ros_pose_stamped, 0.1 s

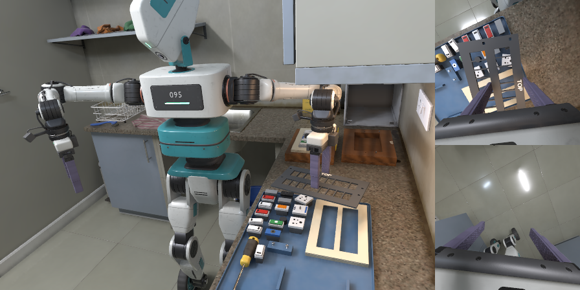R 421 -300 177, 0 0 -100, -61 -79 0, 128. L 213 506 137, 0 0 -100, -95 31 0, 86. Base. Camera 1140 526 666, -86 -33 -39, -32 94 -11
right_pose: {position: {x: 0.4210, y: -0.2995, z: 0.1766}, orientation: {x: -0.946, y: 0.325, z: 0.000, w: 0.001}}
right_gripper: {position: 0.1280}
left_pose: {position: {x: 0.2134, y: 0.5061, z: 0.1372}, orientation: {x: 0.589, y: -0.808, z: 0.002, w: 0.000}}
left_gripper: {position: 0.0858}
base: {forward: 0.0000, left: 0.0000, turn_left: 0.000}

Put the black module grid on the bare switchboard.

right_pose: {position: {x: 0.4207, y: -0.2998, z: 0.1765}, orientation: {x: -0.946, y: 0.325, z: -0.001, w: 0.002}}
left_pose: {position: {x: 0.2133, y: 0.5061, z: 0.1372}, orientation: {x: 0.589, y: -0.808, z: 0.002, w: 0.000}}
left_gripper: {position: 0.0758}
base: {forward: 0.0000, left: 0.0000, turn_left: 0.125}
